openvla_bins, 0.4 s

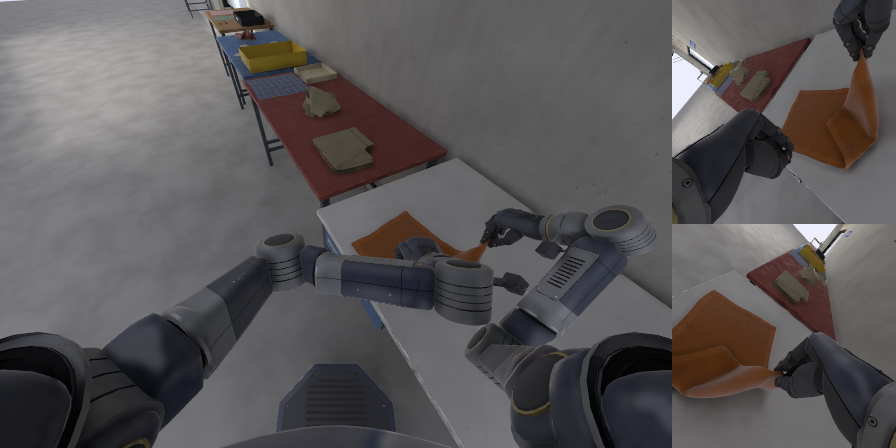R 411 46 602, -3 56 83, -44 -76 49, 0, tips 14 38 125, 22 53 127, 1 51 126, -13 47 122, -27 49 109. L 188 105 525, 1 55 84, -7 83 -55, 0, tips 16 -43 121, 22 -52 126, 4 -46 123, -13 -51 122, -27 -53 109. Base. Head 0 52. Camera 1482, 0 -62 -78

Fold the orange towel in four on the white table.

132 137 138 126 127 127 0 128 128 128 128 128 128 128 128 128 128 128 128 128 128 128 119 121 150 125 120 116 105 127 149 129 129 106 130 128 108 129 127 106 129 126 109 130 128 128 128 128 128
